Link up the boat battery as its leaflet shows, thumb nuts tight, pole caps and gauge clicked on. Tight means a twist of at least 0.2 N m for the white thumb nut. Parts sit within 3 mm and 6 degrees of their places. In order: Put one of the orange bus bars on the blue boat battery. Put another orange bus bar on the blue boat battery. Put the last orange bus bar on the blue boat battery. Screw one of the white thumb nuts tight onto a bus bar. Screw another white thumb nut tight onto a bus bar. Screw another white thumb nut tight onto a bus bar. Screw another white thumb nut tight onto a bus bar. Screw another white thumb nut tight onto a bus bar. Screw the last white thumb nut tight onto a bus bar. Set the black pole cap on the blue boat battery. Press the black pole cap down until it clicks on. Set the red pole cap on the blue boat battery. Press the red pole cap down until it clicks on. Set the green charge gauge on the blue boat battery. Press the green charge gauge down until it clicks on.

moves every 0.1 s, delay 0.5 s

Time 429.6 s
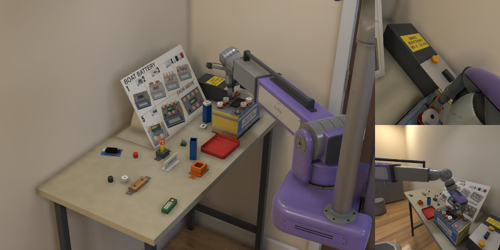C530 R549776793501600500509500600011t515526622i515569623m506535585r492531574l482532567e559726741

R501499500499445501500l501500501
R500499500499445501500l501500501
R500499500499445501500l500500501
R500499499499444501500t500502500i500497500
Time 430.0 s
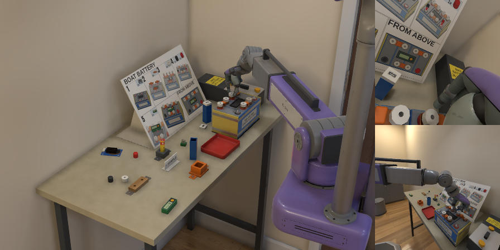C530 R549777793501600501432500574012t515526622i515569623m506536586r491532577l481532569e576726750

R500500500499445500500t500505500i500494499
R500501500499447499500i500494499
R499501499498464500500t500504500
R500500499498482500500t500501499i500501500
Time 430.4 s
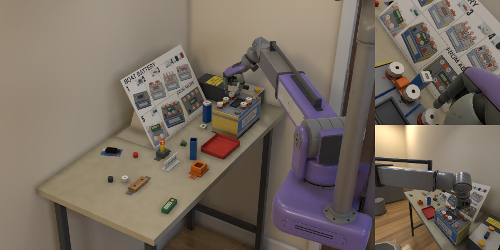C530 R550777793500600501400500500012t515526622i515569623m506536587r491531578l482532570e581726771

R501500499499492499500t500507498i501497500m500499498r500499498l501500499
R500500499500500500500t500511496i501490498m500498496r500499496l502499496
R500500499500522500500t501512496i502487497m500498496
R500499499500544500500t501512496m500498496r500499496l502500496
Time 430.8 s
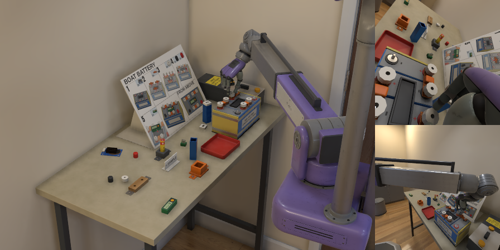C530 R549777793500600501424500435007t516529622i515565622m506536587r491531578l481532570e573727788

R500499499500554501500m500498496r500499496l502500496
R500500499500556501500m500498496r500499496l501500496
R500500499501556500500m501499496r500499496l501499496
R500499499501557500500t502513496i501489498m501499496r500499496l500499496
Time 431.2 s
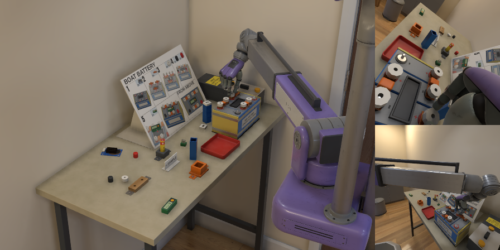C530 R550777793500600500419500441004t515531621i515565622m506535584r491531576l483531567e574727787

R500499499502557501500m500499496r500499496
R499499499502556500500t503512497m500499496r500499496l500500498
R500499500501556500500m500499496r500500496l500501498
R500499500501556500500m500500496r500500496
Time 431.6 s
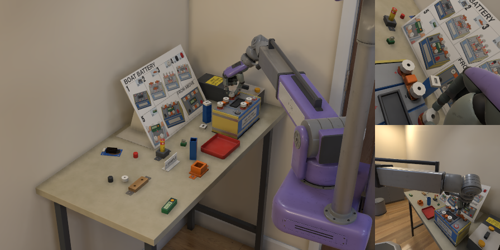C530 R550777793500600499402500519003t514531621i516564622m506533579r491529572l484531562e581727767

R500500499502558499500
R500500499502557499500m500500498r500500497
R500500499501557499500m500501498r500500497
R499500499500557499500
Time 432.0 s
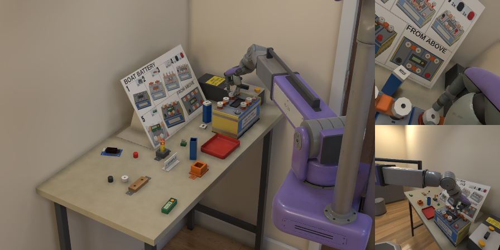C530 R550777793499600499449500586002t514531622i516564622m507532574r492528568l483530558e573727747

R499500499500557499500
R499500499499556499500
R499500499499557499500
R499500499499557499500
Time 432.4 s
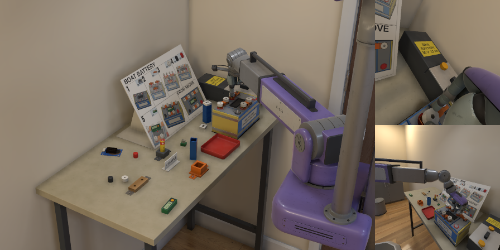C530 R550777793499600501531500595002t515531622i515564622m507532571r492529565l483531557e555727742

R500501500499557499500
R500501500499553500500t502509497i501492498
R499499499498534500500t500503499i500497500r500500499
R500498499t500499500i500499500r500500501l501500500
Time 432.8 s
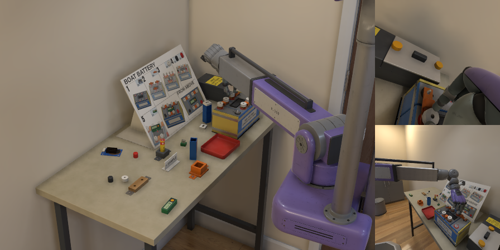C530 R550777793499600501592500540003t515531622i515564622m507533570r492528565l483531557e537727755

Ri500499500r499500500l500500499
Rt500499500i500501500r500500499l499500500
Rt500499500r500500499l500500501
Rt500497500i500503500l500500501
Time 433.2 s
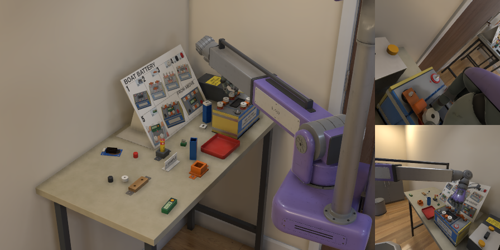C530 R549777793500600501596501471003t515531622i515565623m507533570r492528565l483531557e533727774

Rt500496500i499504500
R500498499500489500500t500497500
R500497499500468499500i500502500m500501504r500501504l501499504
R500497499501452499500m500501510r500501506l500500509
R500498499501445500500m500500510l500500506
R501498498501444500500m499502509r500501503l500500504
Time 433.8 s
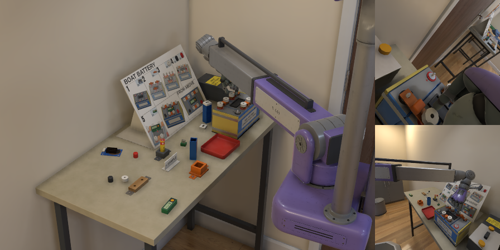C530 R550777793500600500595500470008t515528622i515567623m507533570r492528565l483531556e533727775

R501498498501445500500m499503505r500501503l500502507
R501499499501445500500i500499500m499503505
R501499500501445500500r499501503
R501498500501445501500r499501503
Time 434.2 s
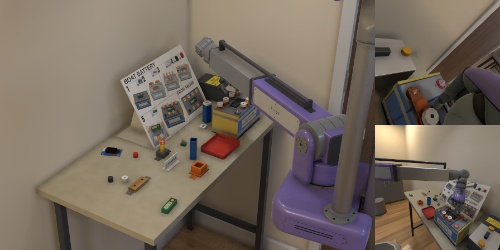C530 R549777793500600499598500521011t515526622i515570623m507534577r492529570l483530562e535726758

R501498500501444501500m500500501l500501502
R501498500501444501500m500500501r500500502
R500499499501445502500
R500499499500445502500l501500501
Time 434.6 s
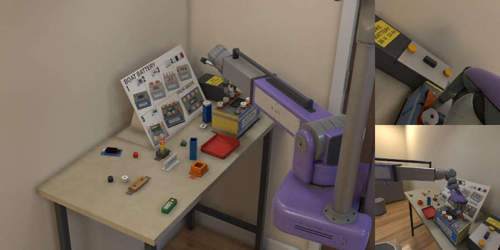C530 R549777793501600499551500586013t515526622i515570623m506536584r492530575l482532568e551726743

R501499500500445501500
R501499500500445501500
R501499500499444501500
R501499500499444501500
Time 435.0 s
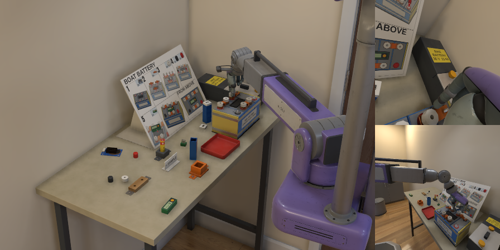C530 R549776793501600500470500595012t515526622i515569623m506537586r491531578l481533570e570726744

R500499500499445501500
R500500500499445500500t500503500i500497500
R500501500499445500500t500505500i500495499
R500501500498453500500
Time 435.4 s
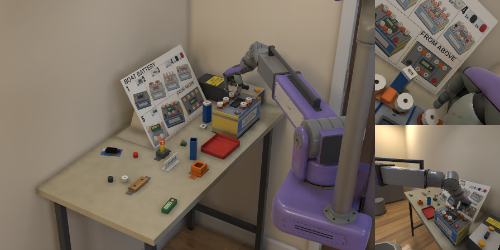C530 R549777792501600501410500543012t515526622i515569623m506537586r491531579l482532570e581726762

R500500499498472500500t500504500i500497499
R500500499499487499500t500503499i500498500r500500499
R500500499500495499500t500508497i501494499m500498497r500499496l501499497
R500500499499508500500t501512496i502488498m501498496
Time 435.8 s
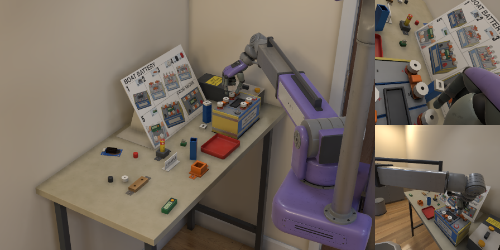C530 R550777793500600502408501462010t515527622i515568623m506537586r491531579l482532570e577726784

R500499499499531500500m501498496r500499496l502499496
R500499499500549501500t501512496m500498496r500499496l502500496
R500500499501556501500t501513496i501488497m500498496r500499496l502500496
R500500499501557501500t502513496m500499496r500499496l501499496
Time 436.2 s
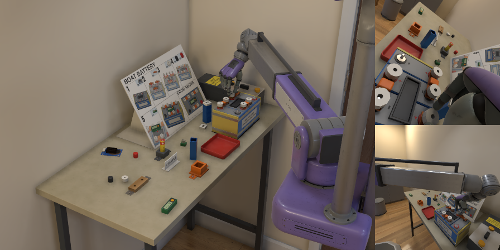C530 R550777793500600500428500431007t515529622i515566623m506537586r491531578l482532570e572727790

R500500499501557501500m500499496r500499496l501499496
R500499499501557500500m500499496r500499496l500499496
R500499499501557500500m500499496r500499496
R499499499501557500500m500499496r500499496l500500498
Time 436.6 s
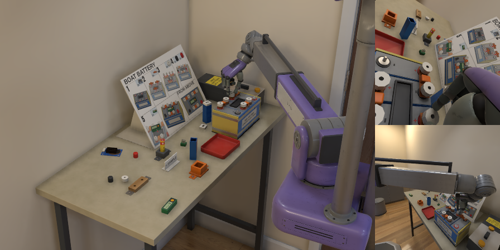C530 R550777793500600500403500475004t515530621i516564623m507534581r492530574l483531565e580727776

R500499500502557500500m500499496r500500496
R500499500502557500500
R500500499501557500500m500500497r500500497l500501499
R500500499501557499500t501508498i501493499m500501498r500500497
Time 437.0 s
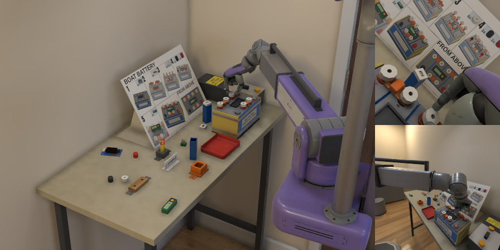C530 R550777793500600499417500556003t514531621i515564622m507533577r492529569l483530560e578727753

R499500499501557499500t501505499i501494499m500501501r500501499l501501502
R499499499501557499500t501506499i501493499m500501504r500501501l501500504
R500500500500557499500t501507498i501491498
R500500500499556499500t501509498i501489498m500500502
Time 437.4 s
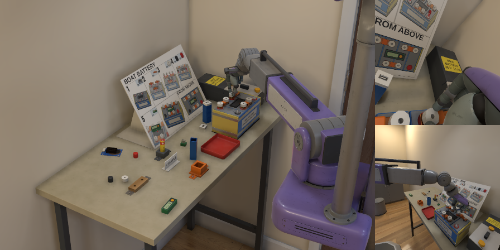C530 R550777793499600500487500599002t515531621i515564622m507532573r492528566l483530558e563727741

R500500500499557499500t502511497i502487497m500500499r499500498l500500501
R499500499499557499500t502512496i502487497m500500498l501500500
R500500499499556500500m500500497r500500497l500500499
R500500500499546500500t501507498i501493499m500500499r500500498
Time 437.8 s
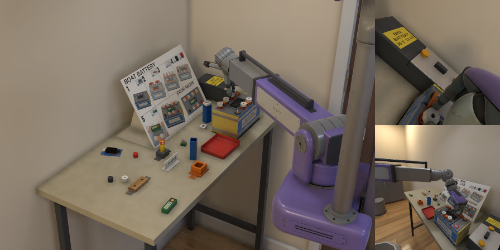C530 R550777793499600501566500575003t515531622i516566623m507533574r492529567l483531559e543727748

R500499500499524499500t499500500i500499500m500500501r500500501l500500501
Rt500499500i499500500m500500502
R500499499t500499500i499500500r500500501
Rt501499500i500501500
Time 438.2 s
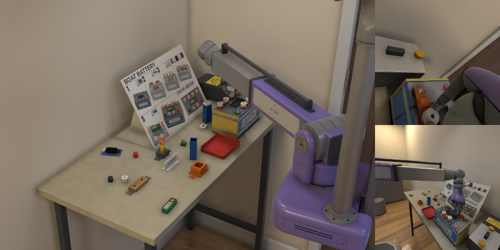C530 R550777793500600501600500501003t515532622i516565623m507533574r492529567l483531559e533727769

Rt500499500i500501500
Rt500496500i500503500
R500499499500497500500t500497500i500503500
R501498499500479500500i500503500
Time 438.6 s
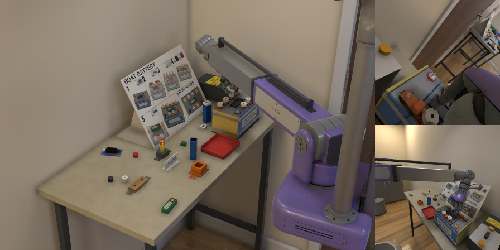C530 R550777793500600500595500470005t514530622i515566623m507533574r492529568l483531559e532727775

R501496499500458500500t501499500i500501500m500501503r500501503l500500502
R501496498500447500500m500502507l500501505
R500498498501445500500t500499500m500502507
R500499498501444500500t500499500m499502505r499501503
R501498499501445500500m499501503r499501503l500500505
